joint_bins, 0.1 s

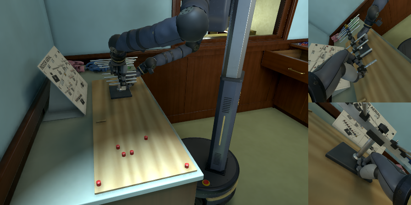R joints 16 -3 -55 67 -12 -23 28, 474 166 791, 26 24 -93, 71 60 36, 0, tips 34 67 99, 20 42 63, 5 40 64, -10 37 58, -22 37 54. L joints -45 67 22 113 95 -49 -52, 341 387 944, 0 -1 -100, -63 78 -1, 8, tips 15 -30 124, 16 -62 125, 6 -45 63, -10 -43 56, -22 -41 51. Torso joints 825. Base. Camera -166 1140 1298, 37 -80 -46, -91 -42 -1

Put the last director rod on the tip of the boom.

128 128 128 128 128 128 128 0 128 128 128 128 128 128 128 128 128 128 128 128 128 128 128 129 128 126 127 128 129 128 0 128 128 128 128 128 128 128 128 128 128 128 128 128 128 128 128 128 128 128
